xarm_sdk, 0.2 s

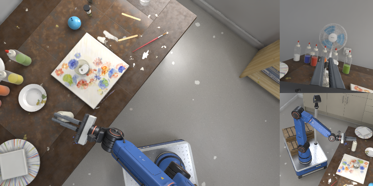R 724 439 194, 53 85 3, 85 -53 1, 12. Camera 657 71 1148, 11 -2 -99, -18 -98 0
arm.set_servo_cartesian([724.5, 439.1, 194.2, 19.4, -87.9, -141.6])
arm.set_gripper_position(81)

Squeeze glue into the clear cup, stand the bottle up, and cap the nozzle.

arm.set_servo_cartesian([724.3, 439.0, 188.6, 19.5, -87.9, -141.7])
arm.set_gripper_position(47)
